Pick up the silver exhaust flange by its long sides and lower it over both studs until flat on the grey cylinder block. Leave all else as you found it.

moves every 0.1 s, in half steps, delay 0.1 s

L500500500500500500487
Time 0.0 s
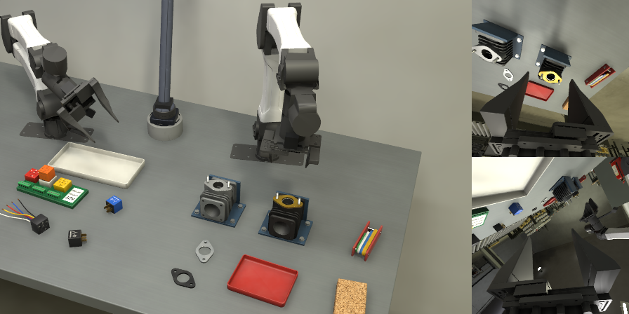C538 R422735573572532438570463562075 L533725535499600500599501486075

L487504496
L466512491500498500500
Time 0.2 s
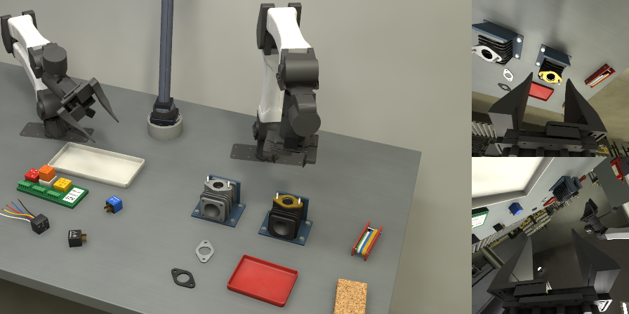C538 R422735573572532438570463562075 L532725535499600500599501486062

L441520482498496498500
L419528473498494498500
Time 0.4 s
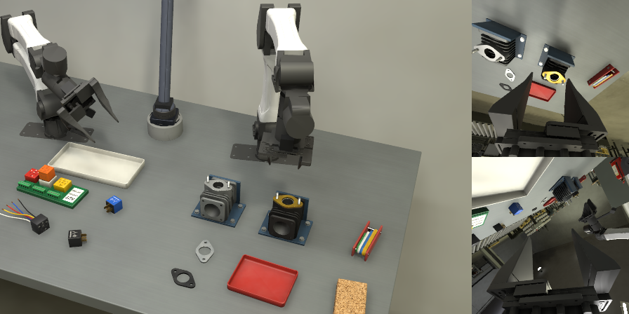C538 R422735573572532438570463562075 L527726533499600500599501486062

L410536465498492498500
L407546459498492498500
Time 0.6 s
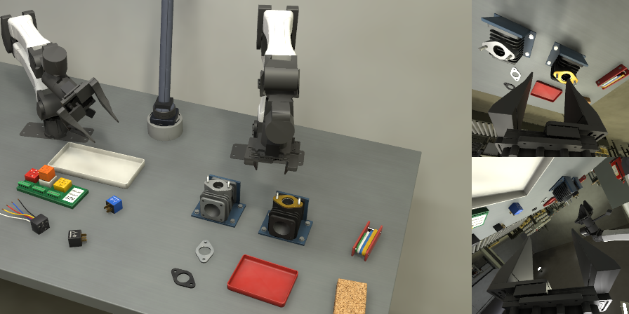C538 R422735573572532438570463562075 L519729530499600499599501488062

L414552452498492498500
L422556447498492498500
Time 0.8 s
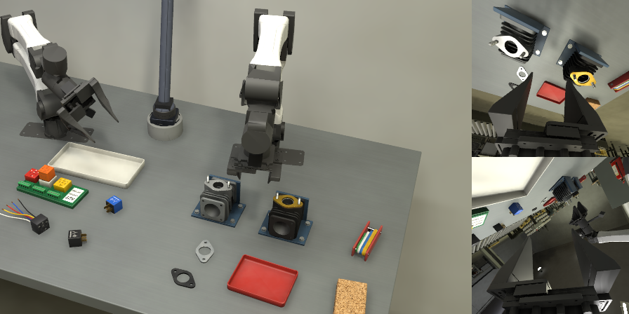C538 R422735573572532438570463562075 L511734526500600499600500491062

L425560440496494499500
L428562438496494499500
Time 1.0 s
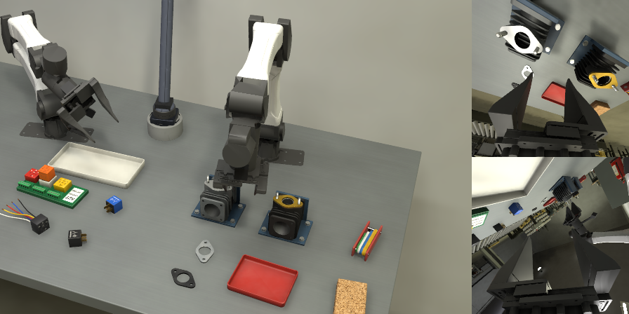C538 R422735573572532438570463562075 L504739520500600498600499493062

L430562435496494499500
L434562435498492498500
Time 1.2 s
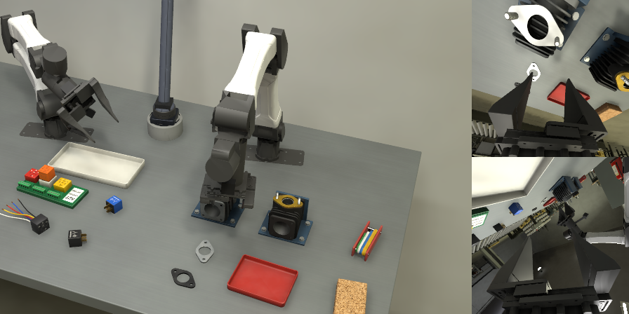C538 R422735573572532438570463562075 L497745514501600497600499495062

L441558440498494498500
L451548453498494498500
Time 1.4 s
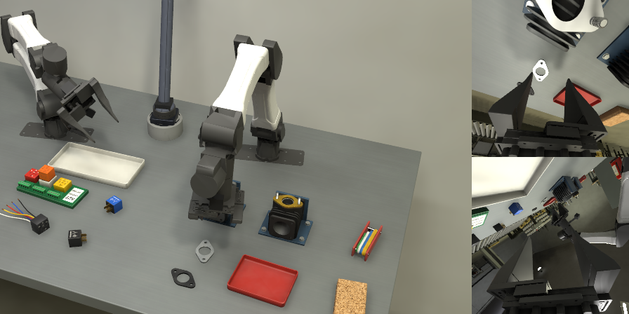C538 R422735573572532438570463562075 L491751508501600496600498497062

L465534467
L476522477
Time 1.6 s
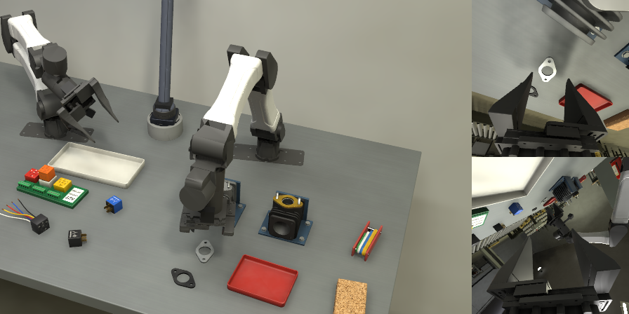C538 R422735573572532438570463562075 L488754505502600496600498498062

L488512486
hold
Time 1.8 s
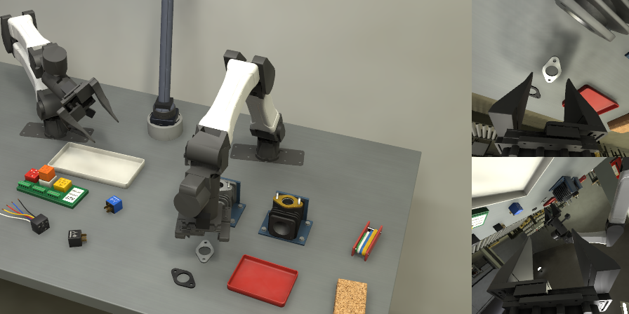C538 R422735573572532438570463562075 L486755504502600496600498498062

hold
hold
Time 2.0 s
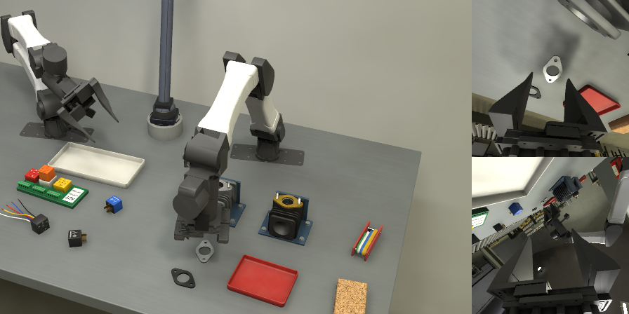C538 R422735573572532438570463562075 L486756504502600496600498498062

L507524491497500496500
L512544486499502492500
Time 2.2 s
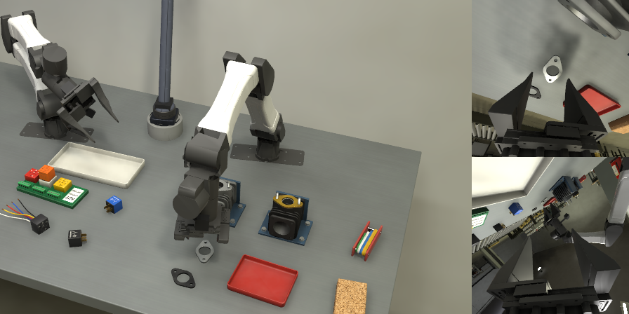C538 R422735573572532438570463562075 L487757503503600496600497499062

L508546489
L505536493
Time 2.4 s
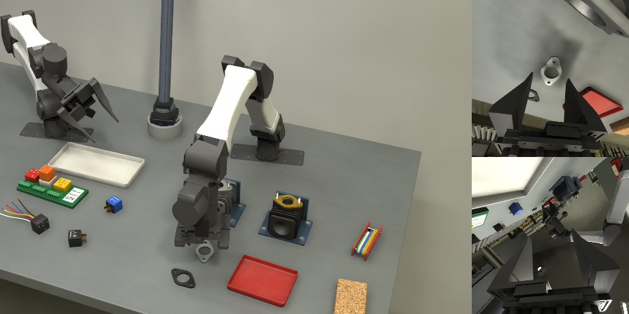C538 R422735573572532438570463562075 L488761502505600496600495498062

L502524498
L502516498
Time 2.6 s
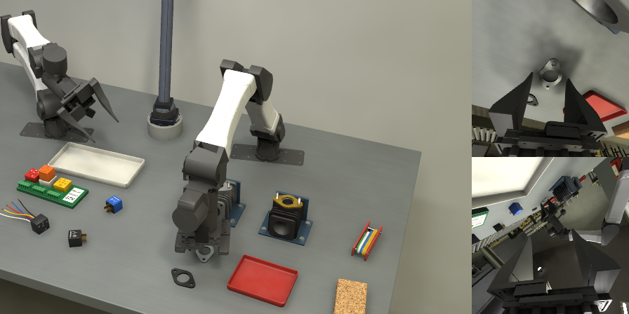C538 R422735573572532438570463562075 L488764502505600496600495498062

hold
L502506498500500500460
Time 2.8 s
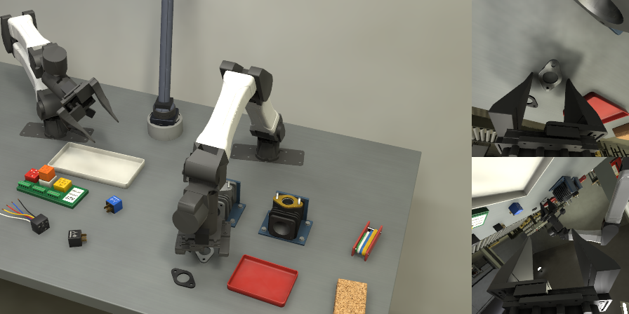C538 R422735573572532438570463562075 L488764502505600496600495498062

L502506498500500500460
L500506498500500500460
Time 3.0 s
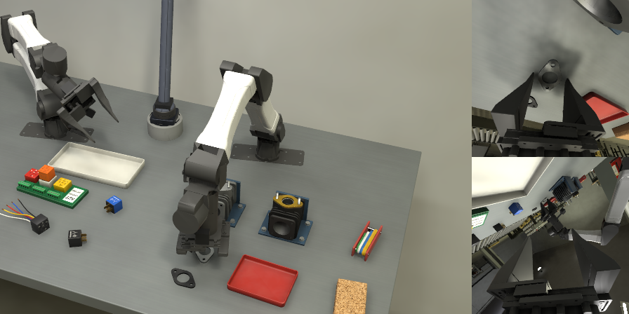C538 R422735573572532438570463562075 L488764502506600496600494497041

L497506496500500502490
L497504496500500502490
L496492499498500502490
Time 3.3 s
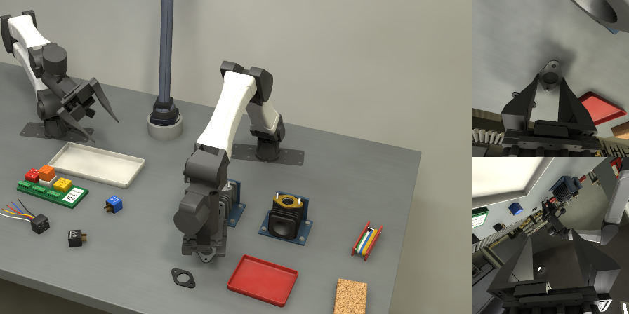C538 R422735573572532438570463562075 L488764502506600496600494497041

L496478499
L494464499
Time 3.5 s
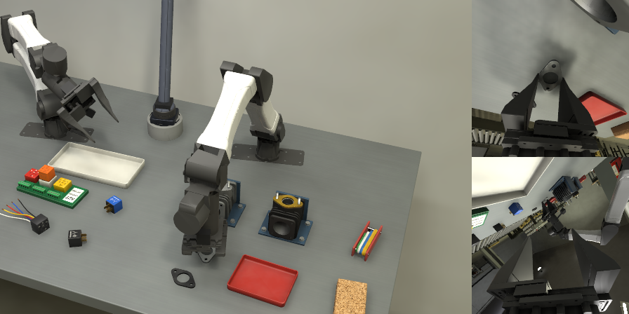C538 R422735573572532438570463562075 L488762502506600496600494497041

L494462499
L496472501
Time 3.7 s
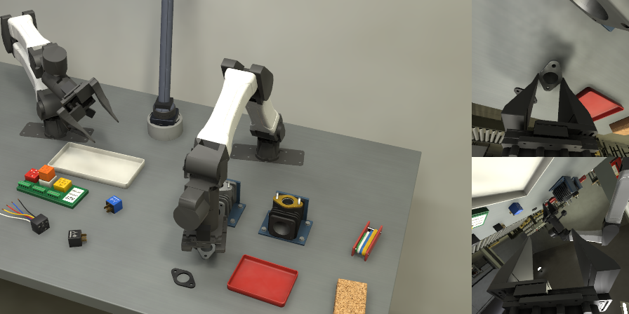C538 R422735573572532438570463562075 L488759502506600495600494498041

hold
hold
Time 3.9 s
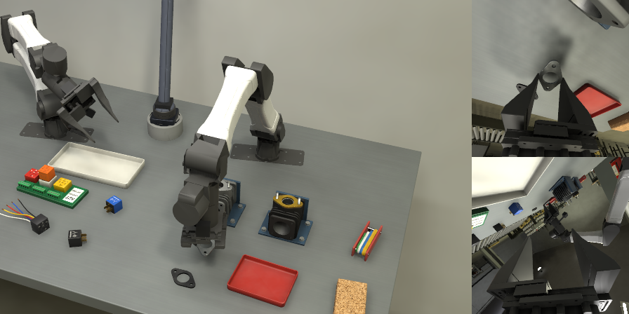C538 R422735573572532438570463562075 L488758502506600496600494497041

hold
L499486510500486500500
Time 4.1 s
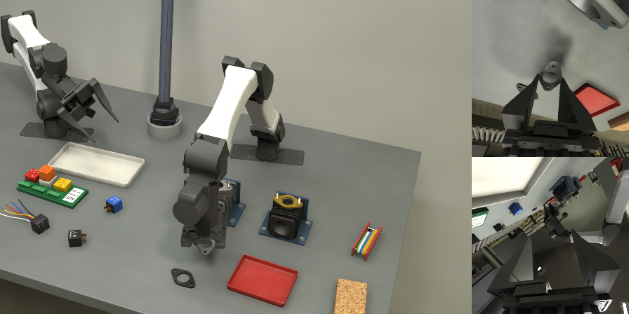C538 R422735573572532438570463562075 L488758502506600496600494497041

L503474522500470500500
L505462536500454498500
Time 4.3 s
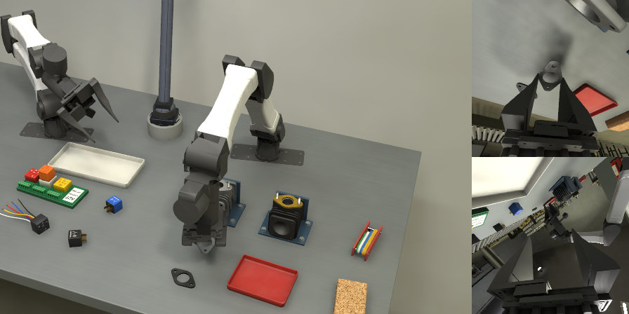C538 R422735573572532438570463562075 L488756503506600496600494503041

L507454546500442498500
L509448549499436496500
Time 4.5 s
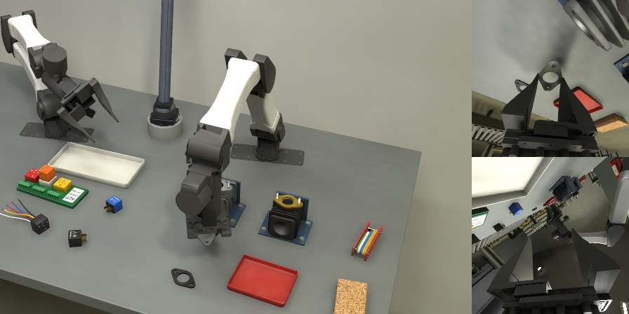C538 R422735573572532438570463562075 L489751507507600497597494524041

L509446551497434496500
L511446551497432496500
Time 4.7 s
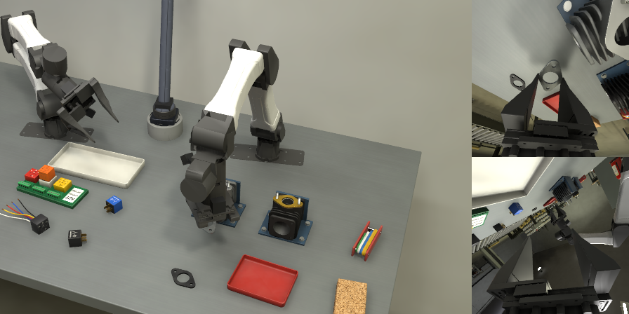C538 R422735573572532438570463562075 L489748511509600498592493539041

L514446553497432496500
L514448553497432494500
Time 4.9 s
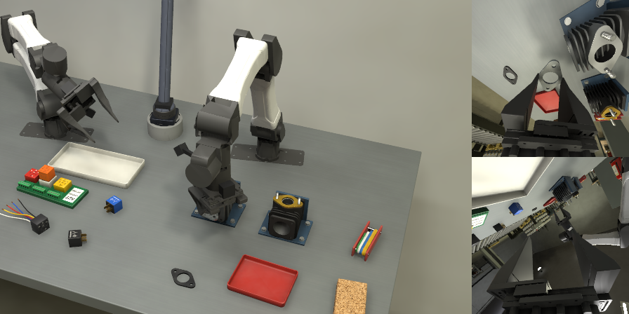C538 R422735573572532438570463562075 L490742516510599499577493563041

L512450555497434494500
L513456561495434495500
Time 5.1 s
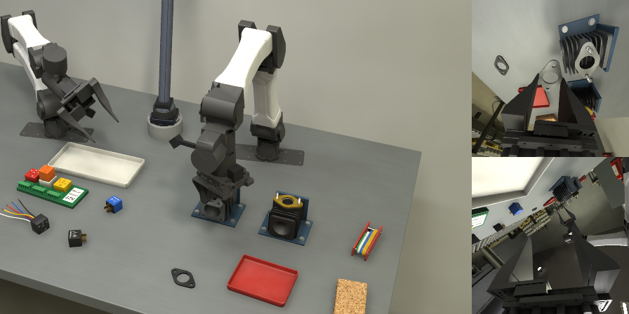C538 R422735573572532438570463562075 L491738520512599500566492575041

L513468565495438495500
L511488559497456494500
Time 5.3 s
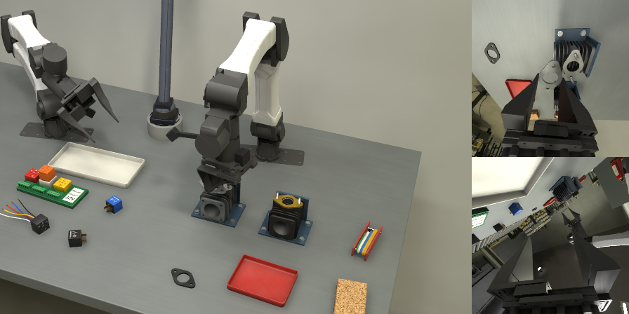C538 R422735573572532438570463562075 L493734527514599501544493590041

L509506545499478496500
L507512531500492498500
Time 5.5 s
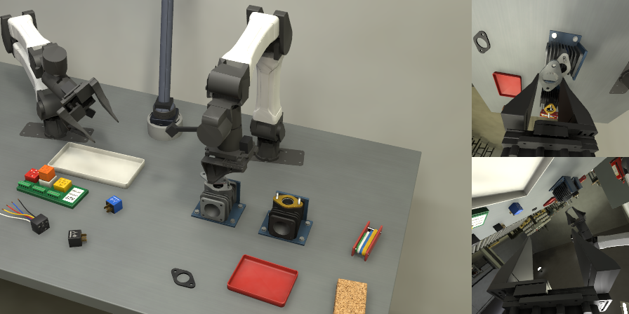C538 R422735573572532438570463562075 L493734532515599502536493593041

L505508520500496500500
hold
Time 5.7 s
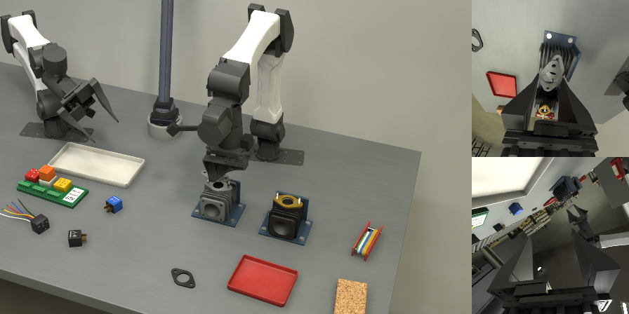C538 R422735573572532438570463562075 L494735534515599502534493594041

L501502504
hold
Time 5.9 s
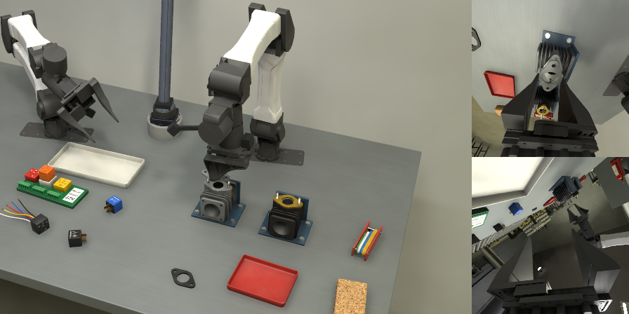C538 R422735573572532438570463562075 L494735534515599502534493594041

hold
L504502499
L506506501500500498500
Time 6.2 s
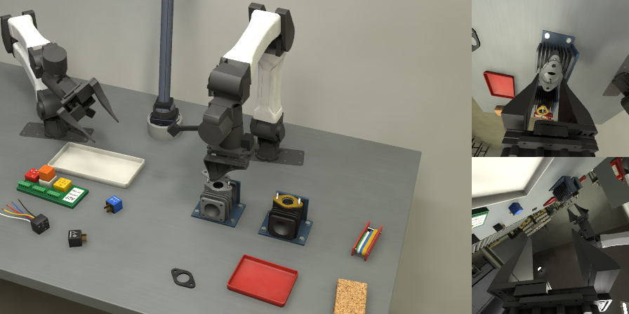C538 R422735573572532438570463562075 L494735534515599502534493594041

L507508503501500496500
L508508503
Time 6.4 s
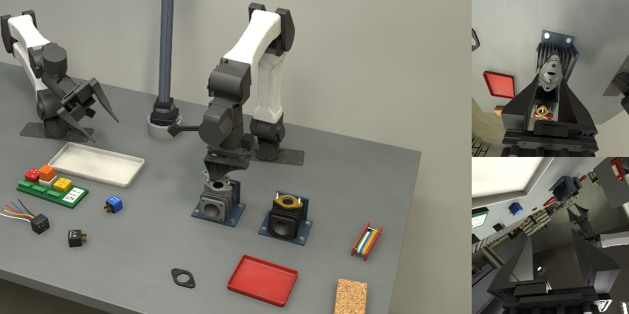C538 R422735573572532438570463562075 L494736534515599502534493594041

L506506501
hold
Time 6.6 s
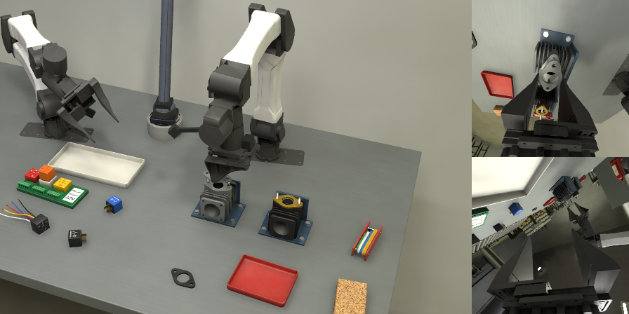C538 R422735573572532438570463562075 L495737535517599503534492594041

hold
hold
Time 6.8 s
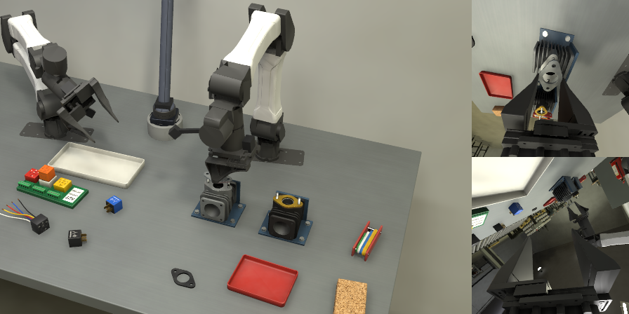C538 R422735573572532438570463562075 L495737535517599503534491594041

L502502500
L502502500500498500500
L500504498
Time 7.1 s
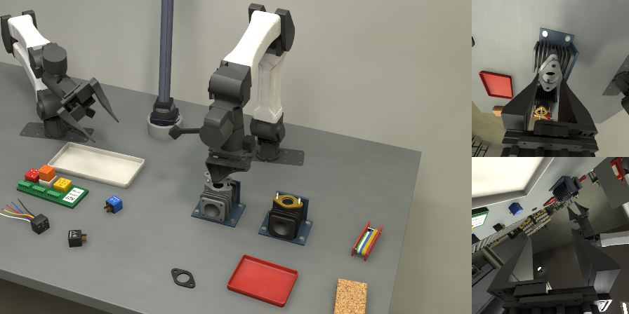C538 R422735573572532438570463562075 L495737535517599503533491594041

L500508498
L502512500
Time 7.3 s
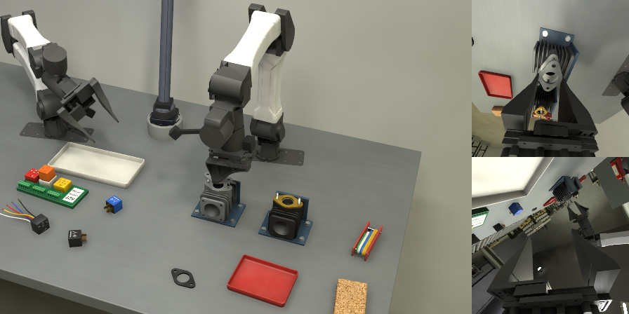C538 R422735573572532438570463562075 L495737535517599503533491594041

L500512500
L500508500
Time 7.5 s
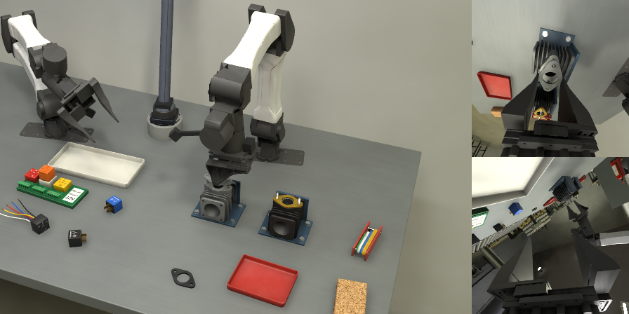C538 R422735573572532438570463562075 L495739535517599503533491594041

hold
hold
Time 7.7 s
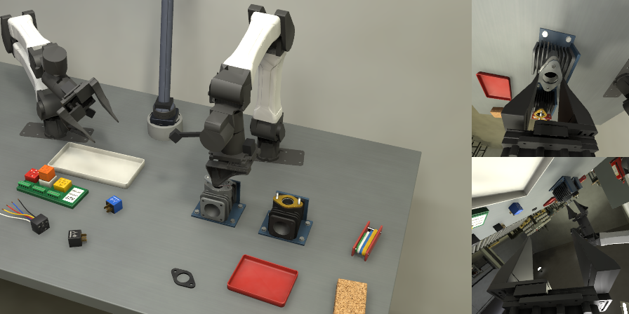C538 R422735573572532438570463562075 L496739535517599503533491594041

hold
L500506500
L500510500498500500500
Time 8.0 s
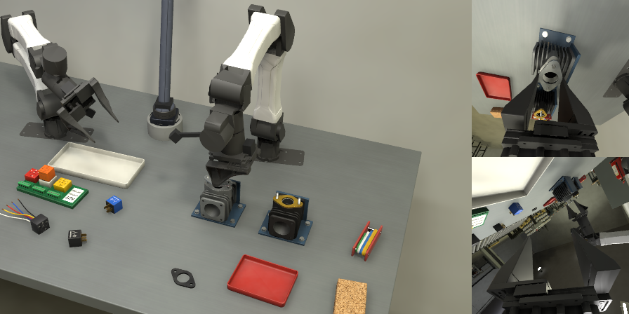C538 R422735573572532438570463562075 L495740535517599503533491594041

L500512500
L500512500
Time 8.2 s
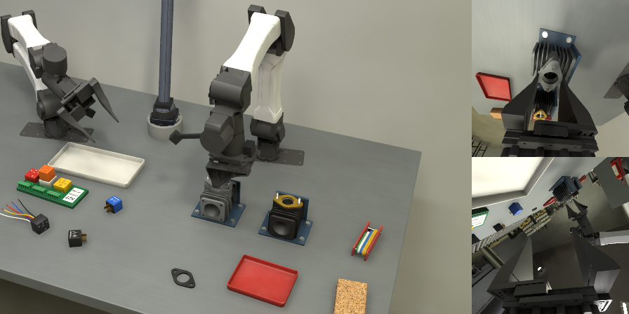C538 R422735573572532438570463562075 L495741535517599503533492594041

L500512500
L500510500
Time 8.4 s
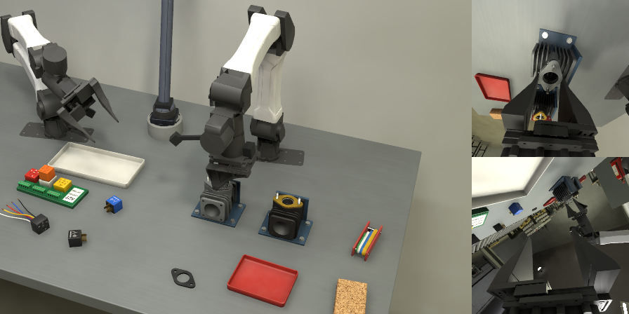C538 R422735573572532438570463562075 L495742535517599503533492594041

L502508500
hold
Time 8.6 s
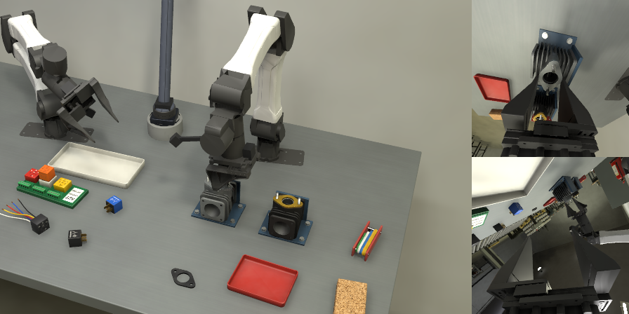C538 R422735573572532438570463562075 L495742535517599502533492594041

hold
L500504500500500498517
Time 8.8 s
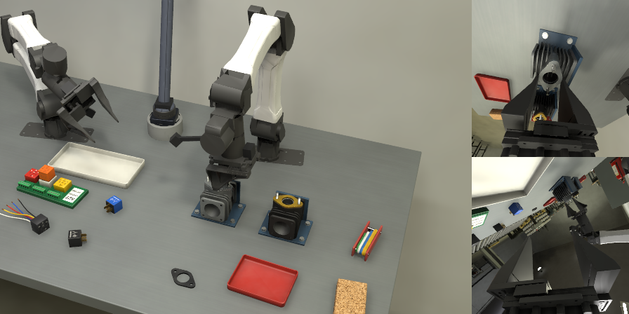C538 R422735573572532438570463562075 L495742535516599502533492594041

hold
hold
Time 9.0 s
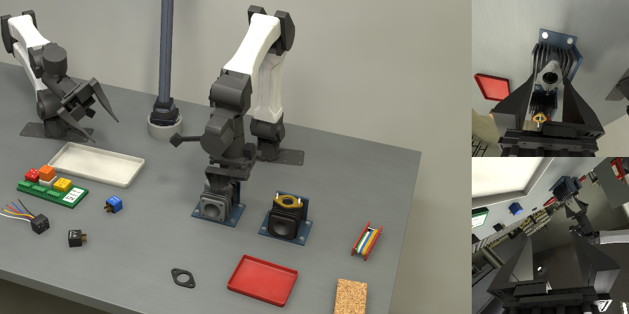C538 R422735573572532438570463562075 L495743535517599502533492594058

hold
L500484500500498500517
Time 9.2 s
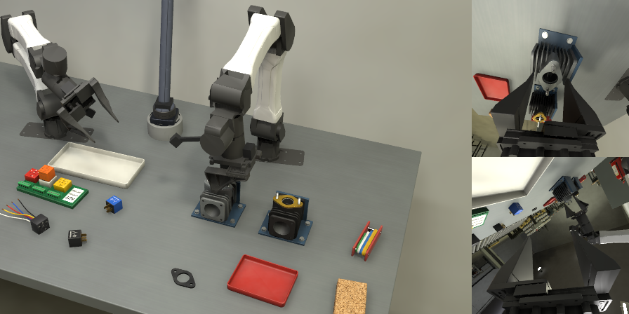C538 R422735573572532438570463562075 L495743535517599502533492594058

L503450504496500503500
L509418517489500506500
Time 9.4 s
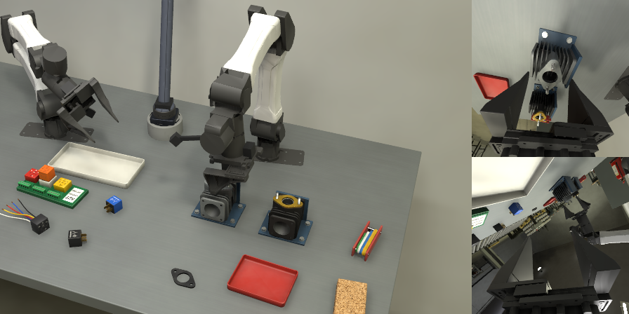C538 R422735573572532438570463562075 L496739535517599502533493594075

L517402534479502511500
L518418538479502511500
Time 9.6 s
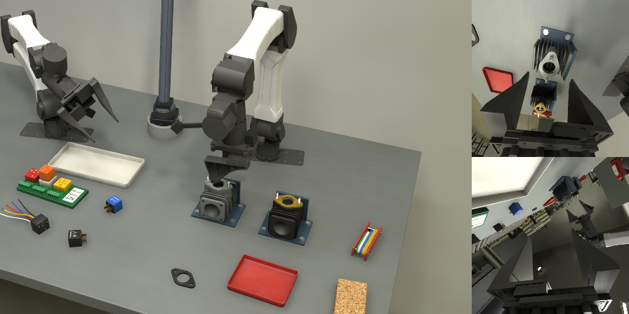C538 R422735573572532438570463562075 L496733537515599497533498594075

L512452527
hold
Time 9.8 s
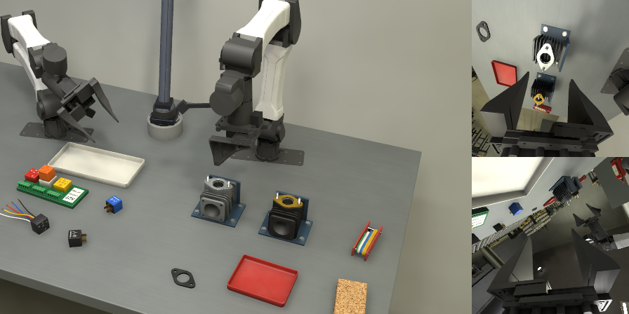C538 R422735573572532438570463562075 L498725540511599490534506594075

hold
hold
